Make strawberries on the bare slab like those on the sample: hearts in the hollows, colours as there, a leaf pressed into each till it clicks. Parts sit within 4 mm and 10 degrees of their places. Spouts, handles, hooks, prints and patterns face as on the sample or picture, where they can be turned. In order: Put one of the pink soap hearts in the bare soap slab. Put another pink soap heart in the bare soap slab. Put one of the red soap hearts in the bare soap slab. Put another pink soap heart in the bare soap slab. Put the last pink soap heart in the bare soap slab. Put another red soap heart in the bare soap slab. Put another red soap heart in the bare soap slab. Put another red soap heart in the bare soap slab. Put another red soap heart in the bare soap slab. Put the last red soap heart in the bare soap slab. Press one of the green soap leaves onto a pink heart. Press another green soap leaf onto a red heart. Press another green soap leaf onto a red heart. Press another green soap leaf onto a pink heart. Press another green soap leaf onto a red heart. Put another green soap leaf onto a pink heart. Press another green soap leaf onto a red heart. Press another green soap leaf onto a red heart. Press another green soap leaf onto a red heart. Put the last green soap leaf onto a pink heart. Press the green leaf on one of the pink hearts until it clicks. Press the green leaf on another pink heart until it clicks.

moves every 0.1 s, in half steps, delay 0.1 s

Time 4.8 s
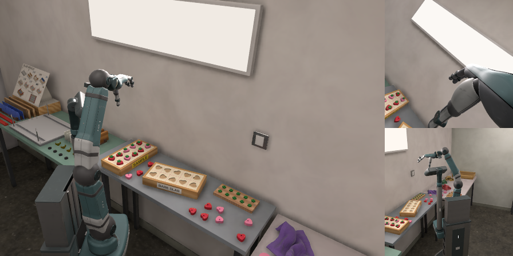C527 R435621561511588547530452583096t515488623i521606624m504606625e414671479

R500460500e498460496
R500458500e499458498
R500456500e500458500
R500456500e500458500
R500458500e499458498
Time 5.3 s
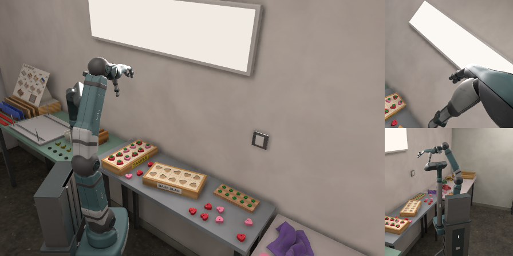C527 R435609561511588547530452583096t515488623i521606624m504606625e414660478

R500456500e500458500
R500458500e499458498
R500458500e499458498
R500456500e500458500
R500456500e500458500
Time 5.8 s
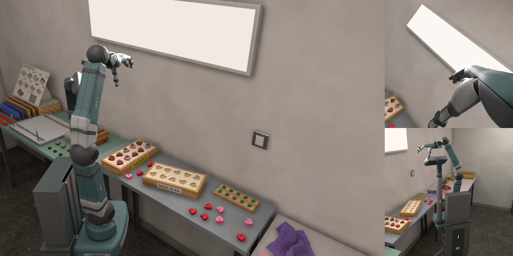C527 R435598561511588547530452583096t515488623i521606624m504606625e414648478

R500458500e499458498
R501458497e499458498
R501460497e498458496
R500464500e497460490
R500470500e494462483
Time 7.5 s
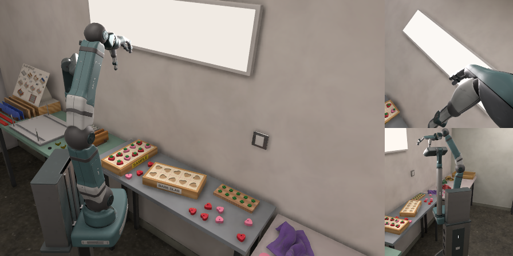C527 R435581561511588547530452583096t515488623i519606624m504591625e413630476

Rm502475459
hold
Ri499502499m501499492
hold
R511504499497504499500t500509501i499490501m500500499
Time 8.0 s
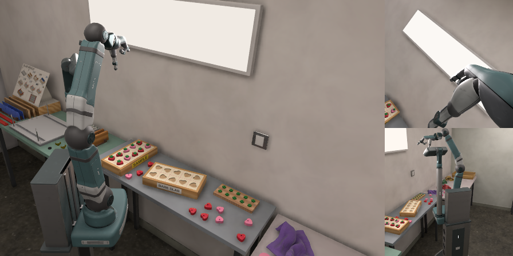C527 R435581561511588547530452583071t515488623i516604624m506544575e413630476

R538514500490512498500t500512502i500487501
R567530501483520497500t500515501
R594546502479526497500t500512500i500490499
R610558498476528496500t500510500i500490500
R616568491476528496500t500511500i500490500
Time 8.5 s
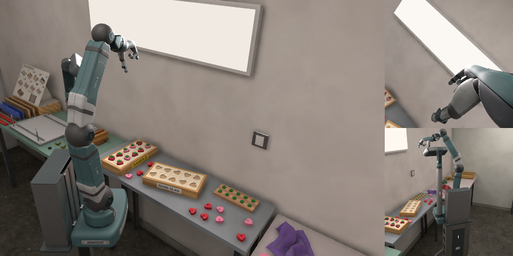C527 R445586561516591538538459583051t515501625i515590626m506544574e412630479

R615574489477524498500t500507500m500500499
R611580487479522497500t500500499i500498500m499500500
R608584486479518499500t500502500i500499500m499500500
R606588480481516498500t500506499i500492499m500500499
R603590479483514497500t500502500i500499500m501500500
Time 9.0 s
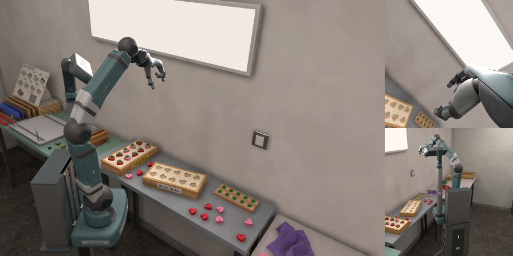C527 R476607558524596512556476579036t515511624i515580626m506544574e410629483

R599594479484512499500t500501500i500501500
R596596478486510498500m500500501
R593600477486510498500
R590602475488508497500
R588604476488506497500
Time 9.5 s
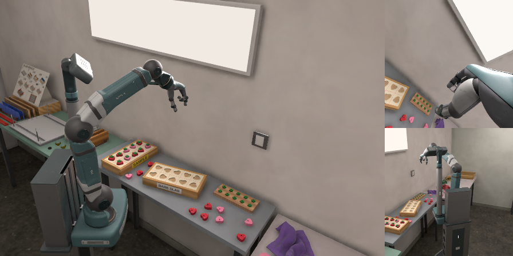C527 R501632553525597496564487575033t515514624i515579625m506544574e410629486

R585604475488506499500
R584606476490506498500
R581606475489504496500
R578608474489502496500
R578610474491502495500
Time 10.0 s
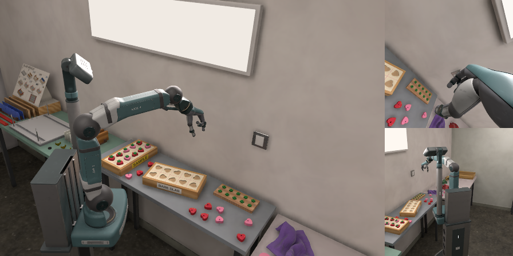C527 R523660547525596485568493573033t515514624i515579625m506544574e416629491

R576610474492502497500
R574612474492502497500
R571612473491500495500
R571614473493500495500
R569614473493500495500
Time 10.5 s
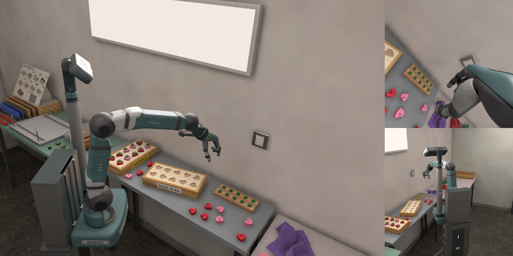C527 R543689540527594477569498572033t515514624i515579625m506544574e430629497

R569614473493500495500
R567616473493500495500
R564616472492500493500
R563616474492498493500
R563616474492498493500
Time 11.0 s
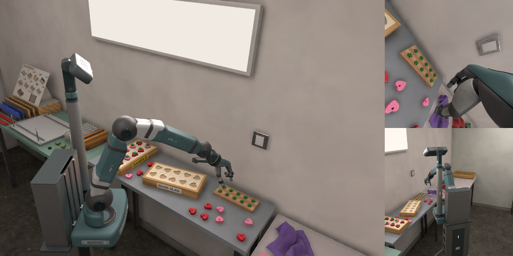C527 R561719533530591471569500572033t515514624i515579625m506544574e450635502

R563616474494498492500
R556608473494500492500
R545590478495498494500
R532566484496498495500
R517534494498500496500
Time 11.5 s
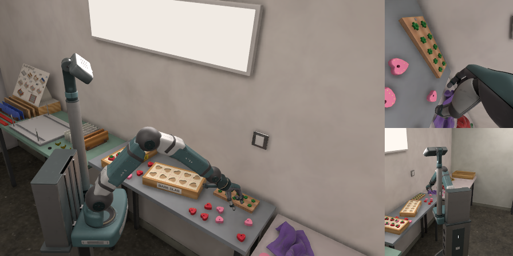C527 R576748526535587466569501573033t515514624i515579625m506544574e471648505

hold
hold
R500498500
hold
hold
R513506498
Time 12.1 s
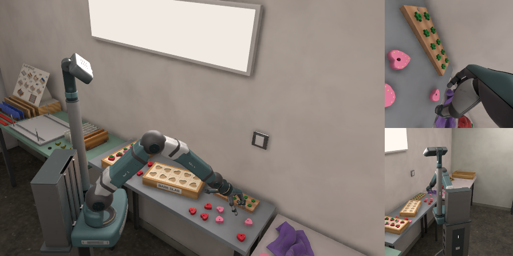C527 R578752525537586465569500573033t515514624i515579625m506544574e474650505

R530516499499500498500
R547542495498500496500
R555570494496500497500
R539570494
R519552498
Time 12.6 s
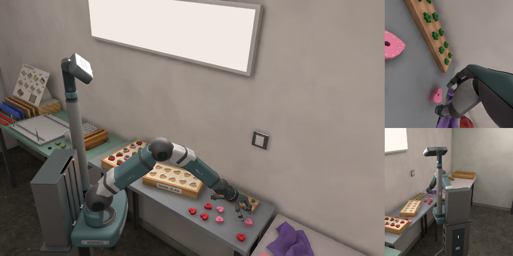C527 R588763524538585464569501573033t515514624i515579625m506544574e482659506

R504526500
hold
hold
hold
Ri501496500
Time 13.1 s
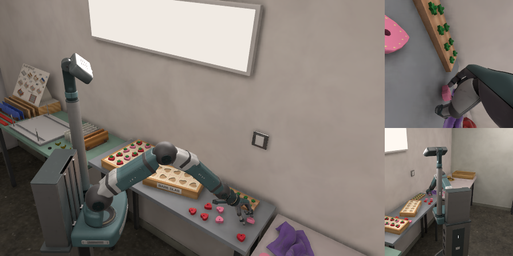C527 R590767525539585464569499573034t515514624i514582625m506544574e486664506

R497504495
R497496495i501495500
R497488495
R498484496i501496500
R499482498
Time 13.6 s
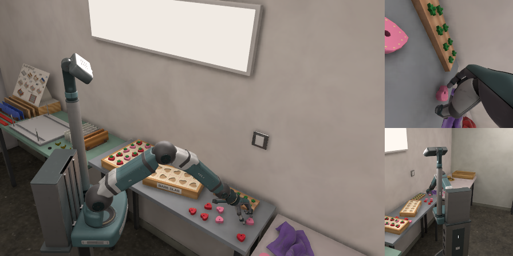C527 R589765524538585464569500573032t515514624i515578625m506544574e485663506

R500484500i500501500
R500490500
hold
Ri500501500
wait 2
R507488501507508505500
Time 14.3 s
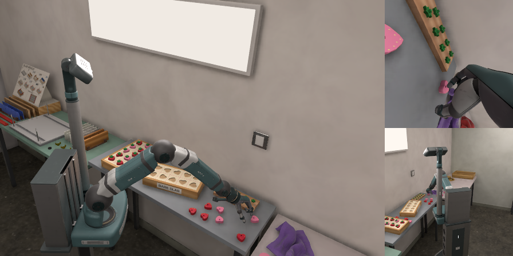C527 R589763524538585464569500573033t515514624i515579625m506544574e484661506

R517480503512516512500
R530484508523528520500
R540498510531538523500
R545514510533542522500
R540526510528538517500
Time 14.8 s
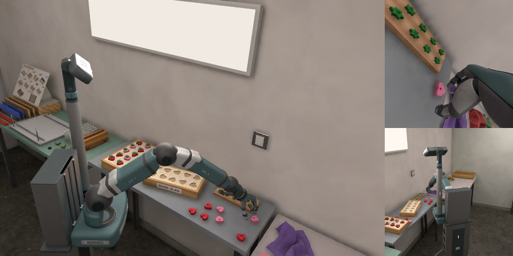C527 R595760526520594472581500558033t515514624i515579625m506544574e488666506

R523532507518524509500
R508532503
R500520500
R500508500
R500502500500500500500
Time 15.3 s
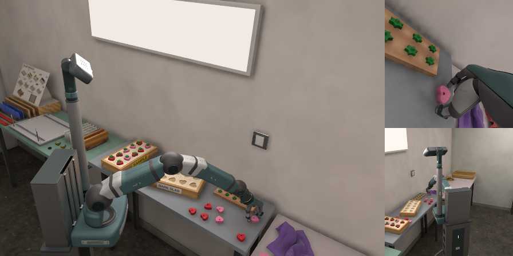C527 R599767528508598483591500542033t515514624i515579625m506544574e493675506

hold
Rt500505500i500495500
R500498500
R500496500t500505500
R500498500t500504500i500496500
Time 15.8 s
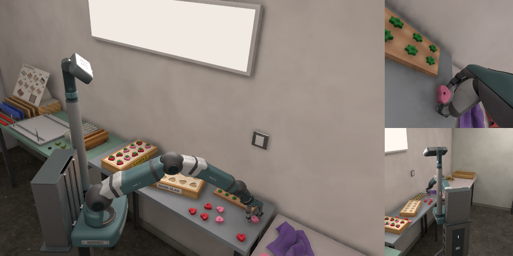C527 R599768528508598483591500542027t515517624i516575625m506544574e493676506

Rt500504500i500496500
Rt500504500i500496500
Rt500504500i500496500
Rt500503499i500497499m500500499
R500502500503502501500t500506499i500494499m500500497
R501502497511516504500
R503504496521530508500t500507499i500493499m500500497
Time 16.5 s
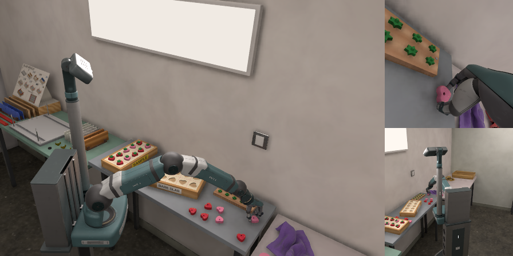C527 R599768528507599484592500540022t515521624i515571625m506544573e493676506

R502504495530542508500m500500497
R499504494535550508500m500500497
R498504492538554506500t502507499i501494499m500500497
R498504492538552502500
R497506493537546498500m500500497
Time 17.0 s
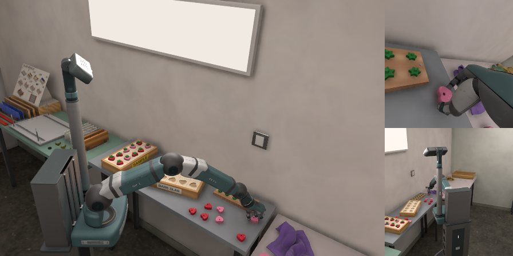C527 R600768528500599513600500499021t515521624i515571625m506544568e494675505

R496506495531538496500
R498504496519522498500
R499502498506508499500m500501498
hold
hold
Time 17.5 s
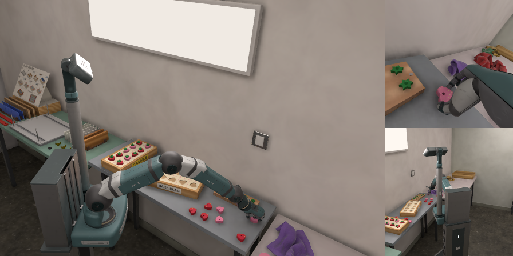C527 R599768527507595530597500476021t515521624i515571625m506544565e492673504

Rt500503500i500497500
R500500500t499500500i500499500m500499501
Rt500498500i500502500
R500498500498498501500t500496500i500504500
R501498502492490502500t500493500i500507500m500500503
R502496504483478501500m500500505
R502498508472464502500t500497500m500500506
R503496512463452502500m500500506
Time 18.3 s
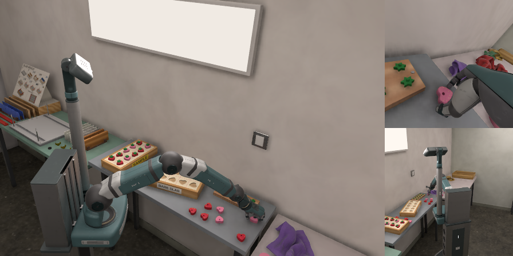C527 R599768528504597524599500484031t515515624i515578626m506544568e493674504

R502498513460446499500
R499500512460444495500
R496500511462444489500m500500501
R494498512465448488500
R495498509472458489500
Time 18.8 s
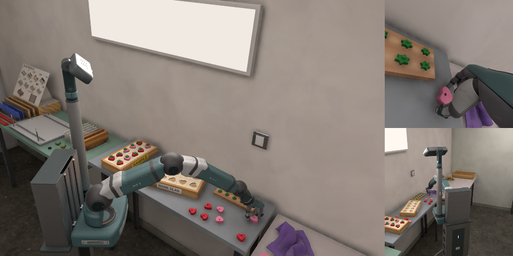C527 R599768529504599490595499532032t515514624i515579626m506544574e493676507

R496500506480470490500
R497502504488484494500
hold
hold
hold
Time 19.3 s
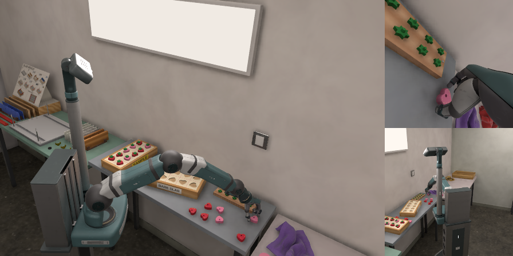C527 R599768530515596476585500553032t515514624i515579626m506544574e493674508

R499500498500500500500t500505500i500495500
hold
R499500498t500505500i500495500
Rt500504500i500495500
Rt500504500i500494500
Rt500501500i500497500
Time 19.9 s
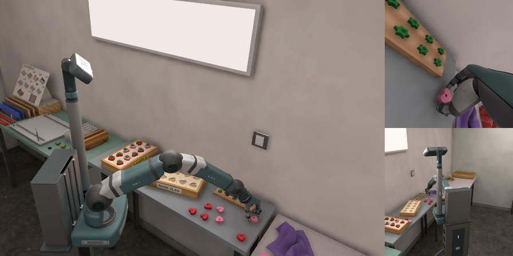C527 R599768530515596476585500553024t515520625i515573626m506544574e492674508

Rt500503499i500496499
R502500499503502501500t501507499i501494499m500500497
R504500498512514506500
R505502496520530510500t500508499i500493499m500500497
R505502496528542513500m500500497
R505502496533548513500m500500497
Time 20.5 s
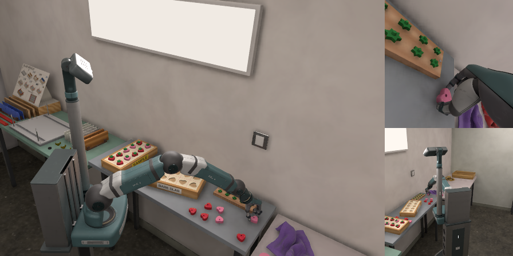C527 R599768530509598483590500544022t515521624i516572626m506544571e493675507

R505502493536550510500t501507499i501493499m500500497
R503502492536552505500
R503504492538552502500m500500497
R501504493539552499500
R500504491539550494500
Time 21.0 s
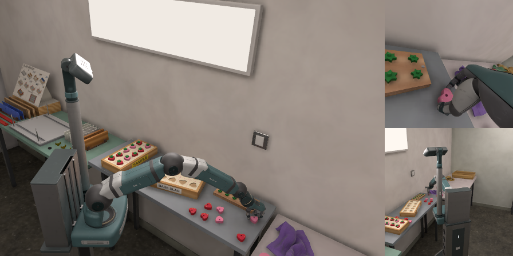C527 R600768530500599510600500504022t515521624i515572626m506544568e494676505

R497506490540548492500m500501498
R496506491542544486500
R497506493542542482500
R495506494540534481500
R494502496533526482500
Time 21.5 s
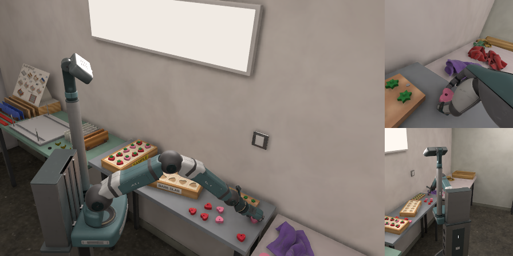C527 R600769529522586546590500457023t515521624i515572626m506545564e492672503

R488478503519514489500
R478452515507502497500
R448446540500492500500
R418458566496484502500
R400472579495480503500
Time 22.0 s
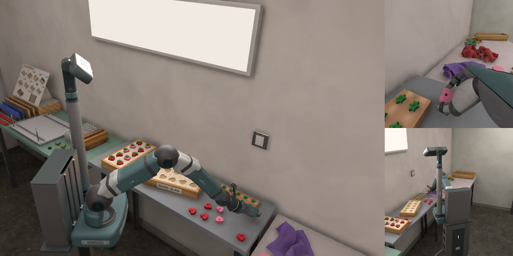C527 R594761532534575556586500448023t515521624i515572626m506545564e487664504

R396480583495480503500
R394486584496478502500
R395488586496478502500
R394488588495476503500
R394486588495474503500
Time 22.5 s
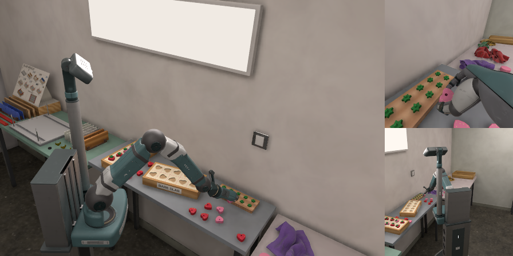C527 R567756553523578558594499465023t515521624i515572626m506545564e473651511

R394486588495474503500
R394488588496474502500
R394488588496472502500
R392486589496472502500
R391486588496472502500
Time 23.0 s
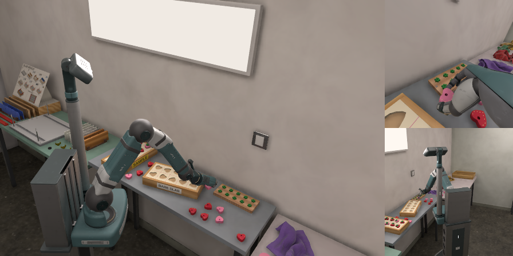C527 R542753572510580559599499485023t515521624i515572626m506545564e459643516

R391486588496470502500
R392488589496470500500
R392488589497470499500
R398496584498472501500
R407508575498474501500
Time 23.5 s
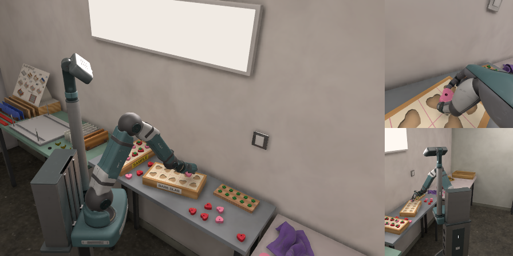C527 R514749594494582557599500511023t515521624i515572626m506545564e448639521

R436520553498482501500
R466528527500490500500
R487520511500496500500
R495508504
hold
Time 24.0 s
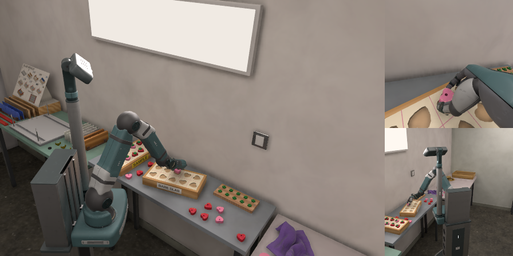C527 R498753606486583554596500526023t515521624i515572626m506545564e446641527

R498500501
hold
R498504501
R499508503
R501510502
R500510500
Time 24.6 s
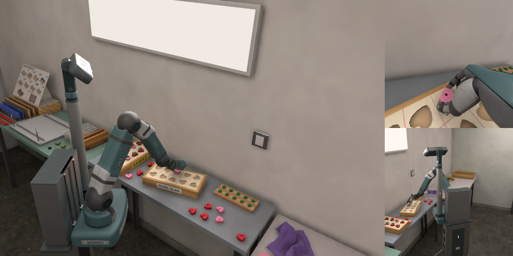C527 R497754607485583554596500527023t515521624i515572626m506545564e446641528

R500510500
R500508500
R500504500
hold
hold
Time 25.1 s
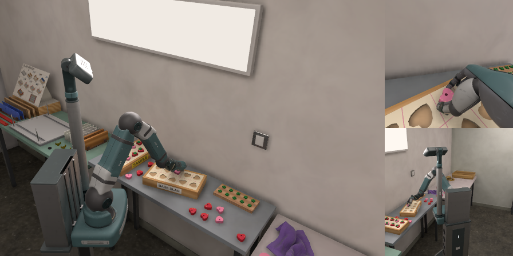C527 R497756607485583554596500527023t515521624i515572626m506545564e447642529

Rt500503499i500496499
R500500500t500499500i500499500
Rt500498500i500502500
R502494499t500496500i500505500
R505474493500502500500t500493500i500508500m500499503
R513454485500504500500t500495500m500499506
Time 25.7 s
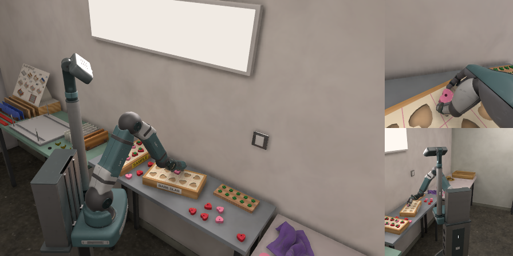C527 R498755607485583554596500526027t515518624i515575626m506545564e447642528

R537454456500512500500i500503500m500499507
R563468428500520500500m500500506
R580488413500524500500m500500504
R583506409500526500500m500500503
R584516407500528500500t500501500
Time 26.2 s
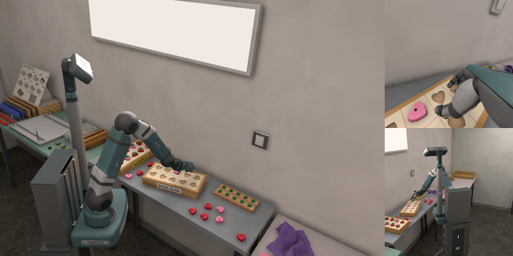C527 R512747592493583556599500512033t515514624i515580626m506543573e446637519

R585520404502528499500
R585520404502528499500
R585520404500526500500
R585520404499526498500
R586522401499526498500
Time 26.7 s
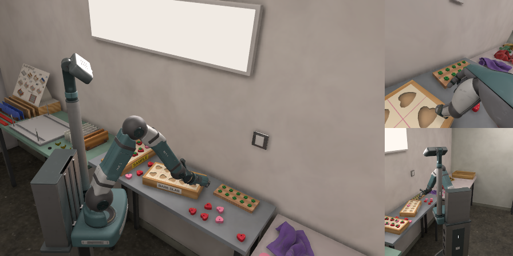C527 R533752568507582556599501487032t515514624i515580626m506543574e454639514

R587524403500526500500
R584528407502524499500
R572544419501520497500
R555556434501516497500
R532554460500510500500
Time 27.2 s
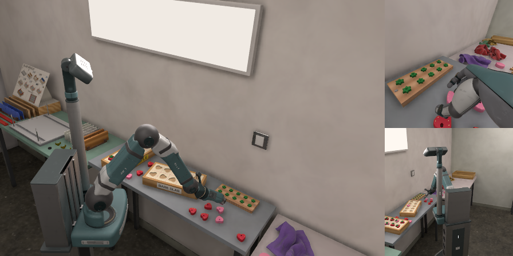C527 R554761546519582555594500467032t515514624i515580626m506543574e467646509

R512542483
R503522492
hold
hold
R500500500
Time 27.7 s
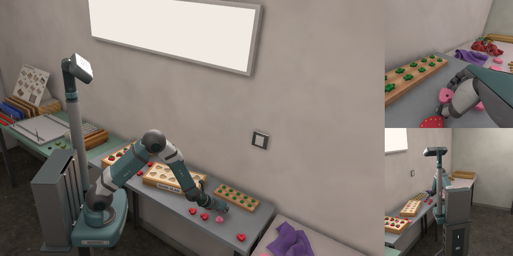C527 R557768543521582554593500464032t515514624i515580626m506543574e474652509

Rt500505500i500495500
R500502500
Ri500495500
R500500500t500504500i500494500
R500498500t500504500i500494500
Ri500494500
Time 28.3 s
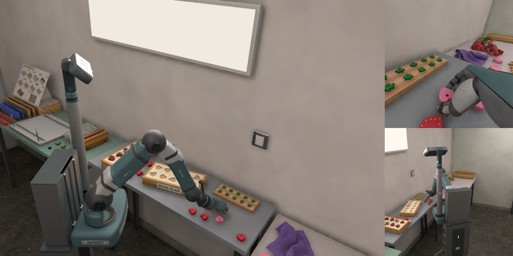C527 R557768543521582554593500464025t515519624i515574626m506543574e475652509

Rt499500500i500498499
Rt500504499i501494498m500500499
R500500500498498501500t501506499i501493498m500500497
R501500502485488505500t501507499
R504500505470476508500m500500497
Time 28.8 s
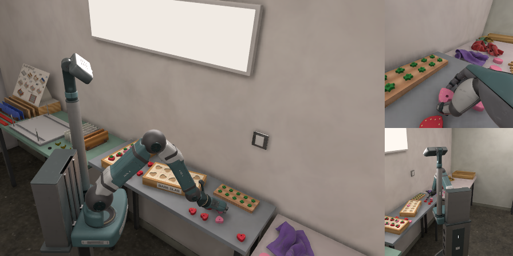C527 R557768543520582554593500464022t515520624i515570625m506543573e474652509

R505498506462464509500t500507499m500500497
R503498505457456507500m500500497
R503498505456452505500
R503498505459450502500m500500497
R501498506461450497500
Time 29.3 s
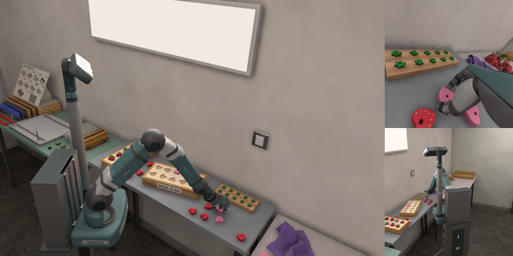C527 R557768543503595530600499493022t516520624i516570625m506543569e473651509

R499500507463448493500
R496500506464448490500m500501498
R496502506465448488500
R495502504467448482500
R495502504467448478500
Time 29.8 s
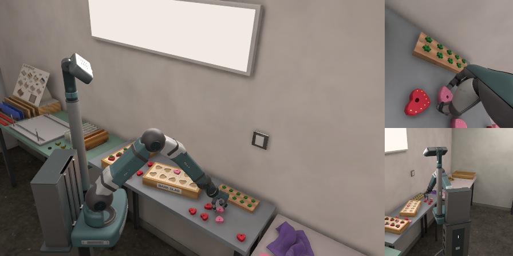C527 R557768543504600492590500544022t516520624i515570625m506544565e473651511

R493502503468450475500
R493504503469452473500
R492504502471454467500
R491504500471458463500
R491506500476464463500
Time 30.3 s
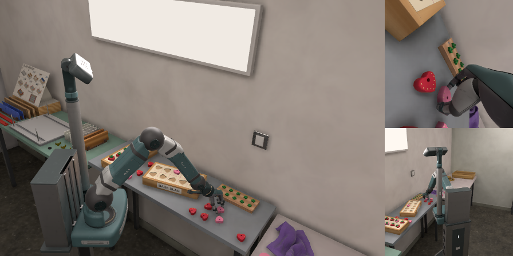C527 R556769543532591473565500576022t515520624i515570625m506545565e472651513

R493506499480472467500
R496504500488484479500
hold
hold
Rt500505499i500496499
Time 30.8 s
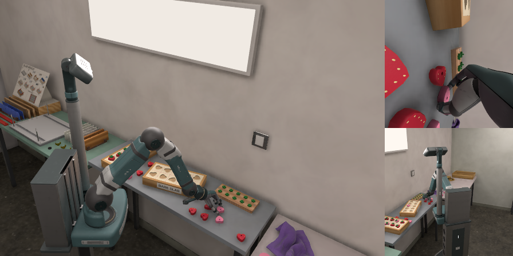C527 R556769543561574471543500590022t515520624i515570625m506545565e472651514

R500498500t500502500i500499500
Rt500499500i500501500
R502498499501502502500t500497500i500503500
R504496498505508511500t500495500i500505500
R506494499513518523500t500494500i500507500m500499504
